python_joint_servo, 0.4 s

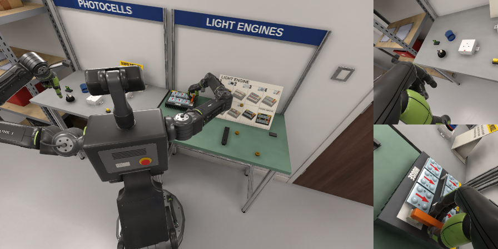R joints 82 61 -89 59 124 -62 -71, 559 -423 69, 8 -4 -100, 53 84 1, 8, tips 13 36 124, 23 58 124, 6 60 123, -10 43 56, -22 42 51. L joints 144 74 -104 123 89 -98 63, 377 333 334, 0 0 -100, -95 -32 0, 36, tips 15 -12 124, 15 -82 125, 6 -43 74, -10 -40 66, -22 -39 59. Torso joints 425. Base. Camera -484 -85 870, 68 -20 -70, -23 -97 5
right.servo_j([1.434, 1.057, -1.559, 1.029, 2.157, -1.086, -1.247])
right.gripper.move(0.008)
right.move_thumb(0.013, 0.036, 0.124)
right.move_index(0.023, 0.058, 0.124)
right.move_middle(0.006, 0.060, 0.123)
right.move_ring(-0.010, 0.043, 0.056)
right.move_little(-0.022, 0.042, 0.051)
left.servo_j([2.509, 1.292, -1.819, 2.146, 1.551, -1.718, 1.097])
left.gripper.move(0.036)
left.move_thumb(0.015, -0.012, 0.124)
left.move_index(0.015, -0.082, 0.125)
left.move_middle(0.006, -0.043, 0.074)
left.move_ring(-0.010, -0.040, 0.066)
left.move_little(-0.022, -0.039, 0.059)
torso.move(0.425)
base.move(0.000, 0.000, 0.000)

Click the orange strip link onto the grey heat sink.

right.servo_j([1.449, 1.061, -1.556, 1.041, 2.139, -1.107, -1.226])
right.gripper.move(0.000)
right.move_thumb(0.019, 0.069, 0.108)
right.move_index(0.021, 0.044, 0.118)
right.move_middle(0.006, 0.047, 0.118)
right.move_ring(-0.011, 0.043, 0.056)
right.move_little(-0.022, 0.041, 0.051)
left.servo_j([2.510, 1.292, -1.818, 2.145, 1.552, -1.719, 1.096])
left.move_index(0.015, -0.081, 0.125)
left.move_middle(0.006, -0.044, 0.074)
left.move_little(-0.021, -0.039, 0.060)
